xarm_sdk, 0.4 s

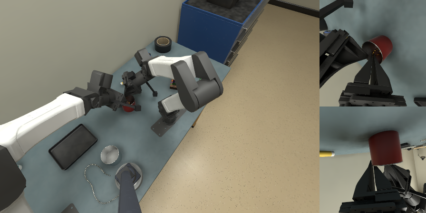R 284 -229 909, 45 75 -48, -85 52 1, 4. L 252 -203 917, 34 -49 -80, -18 80 -57, 3. Camera -114 -49 1479, 35 -37 -86, -73 -69 0
right.set_servo_cartesian([283.7, -229.4, 908.5, 179.0, 61.4, -122.1])
right.set_gripper_position(42)
left.set_servo_cartesian([252.5, -202.5, 917.0, -144.5, 10.6, -160.0])
left.set_gripper_position(33)

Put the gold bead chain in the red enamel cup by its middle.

right.set_gripper_position(16)
left.set_servo_cartesian([252.4, -202.5, 916.0, -144.5, 10.6, -159.9])
left.set_gripper_position(203)
